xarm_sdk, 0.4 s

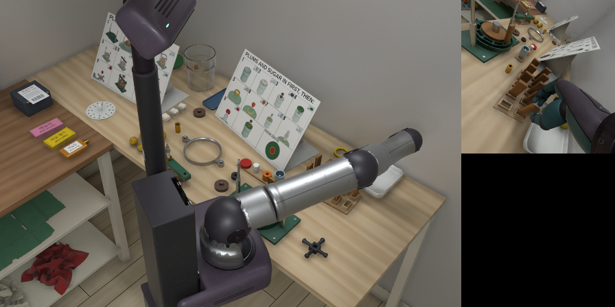R 647 201 122, 0 0 -100, -44 90 0, 19, tips 15 30 124, 23 64 125, 6 64 125, -10 40 66, -22 39 59. Base. Camera -295 -740 1391, 32 66 -68, 90 -43 1
arm.set_servo_cartesian([646.9, 200.6, 122.1, -179.8, 0.0, -154.2])
arm.set_gripper_position(170)
arm.move_thumb(15.0, 29.8, 124.3)
arm.move_index(23.4, 64.0, 125.4)
arm.move_middle(6.3, 64.0, 125.2)
arm.move_ring(-9.8, 40.1, 65.8)
arm.move_little(-21.5, 38.8, 59.4)
base.move(0.0, 0.0, 0.0)

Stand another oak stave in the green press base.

arm.set_servo_cartesian([647.2, 201.3, 112.0, -179.7, 0.1, -154.0])
arm.set_gripper_position(171)
arm.move_thumb(14.9, 30.0, 124.3)
arm.move_index(23.4, 63.9, 125.3)
arm.move_middle(6.4, 64.0, 125.2)
arm.move_ring(-9.9, 40.1, 65.7)
arm.move_little(-21.3, 38.8, 59.5)
base.move(-0.1, 0.0, 0.0)
